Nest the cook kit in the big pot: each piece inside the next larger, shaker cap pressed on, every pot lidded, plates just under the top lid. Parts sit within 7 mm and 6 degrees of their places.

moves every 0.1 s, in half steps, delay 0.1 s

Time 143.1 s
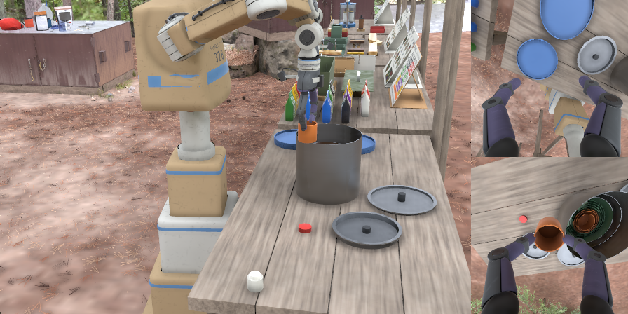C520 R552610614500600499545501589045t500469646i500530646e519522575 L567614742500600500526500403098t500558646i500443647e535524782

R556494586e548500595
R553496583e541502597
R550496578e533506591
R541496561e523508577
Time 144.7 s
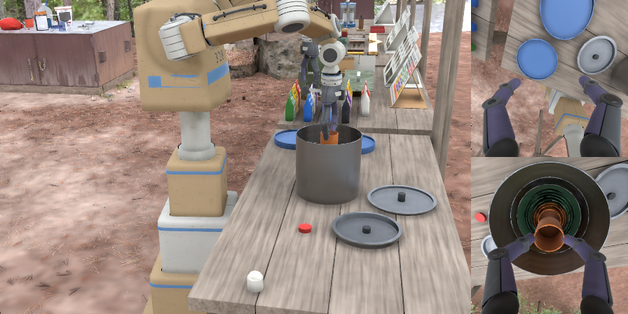C520 R569630638500600500545500589045t500468646i500530646e533535602 L567614742500600500526500403098t500558646i500443647e535524782

R496548499
R495538497
R498532499e504520507
R498534499e505520509
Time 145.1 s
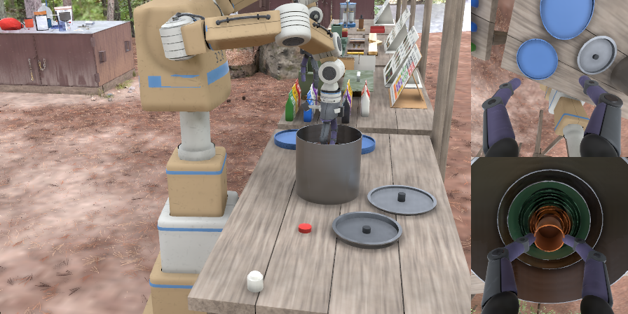C520 R568641638500600500545500589045t500468646i500530646e535544604 L567614743500600500526500403098t500558646i500443647e535524782

R496540499
R496536499
R496528499
R497514497
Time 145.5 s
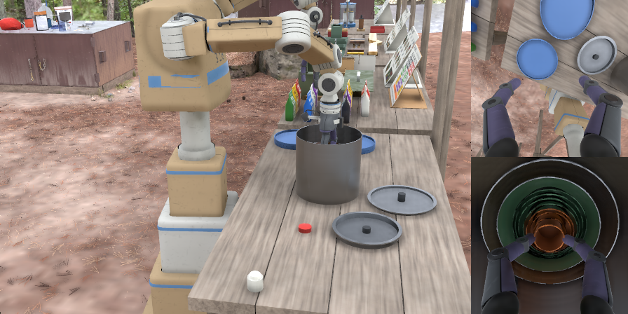C520 R568650638500600500545501589045t500468646i500530646e535549605 L567614743500600500526500403098t500558646i500443647e535524782

hold
hold
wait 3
R498496501
hold
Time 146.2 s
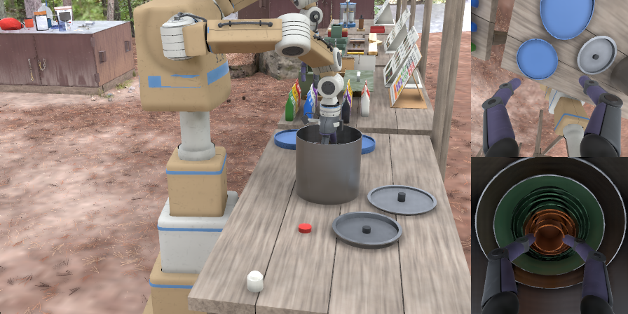C520 R568651638500600500545500589045t500468646i500530646e535550605 L567614743500600500526500403098t500558646i500443647e535524782

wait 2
Rt500510498i500486497
Rt500501500i500499500
Rt500498500i500502500
R498496499t500496500i500504500
Rt500496500
hold
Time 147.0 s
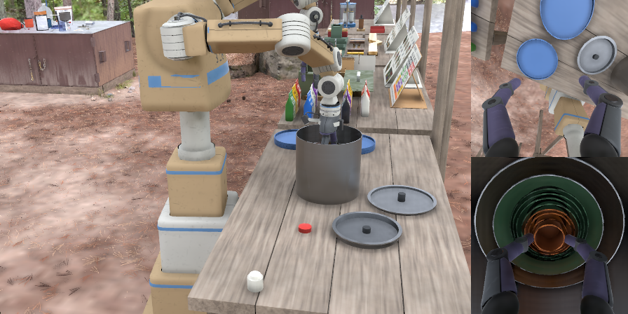C520 R568651638500600500545500589051t500465646i500533647e535550606 L567614743500600500526500403098t500558646i500443647e535524782

Rt500499500i500502500
R496494499i500502500
R496472499
R497444497t500505500i500496500
